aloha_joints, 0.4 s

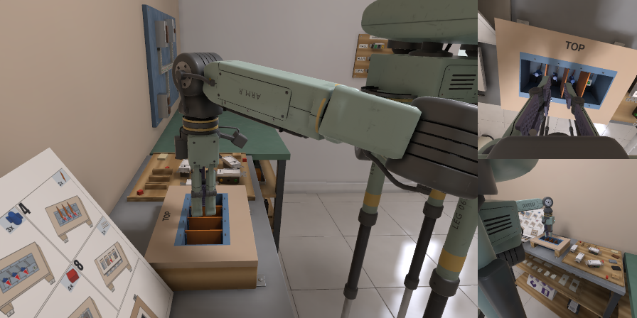R joints -65 103 76 116 72 96 125, 641 31 106, 0 0 -100, 1 -100 0, 24. Torso joints 590. Base. Camera 700 553 405, -23 -90 -37, -97 23 2
[-1.131, 1.806, 1.323, 2.032, 1.252, 1.681, 2.183, 0.20, 0.590, 0.000, 0.000, 0.000]

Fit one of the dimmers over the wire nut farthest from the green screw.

[-0.897, 1.949, 1.369, 2.021, 1.146, 1.575, 1.229, 0.64, 0.590, 0.000, 0.000, 0.000]
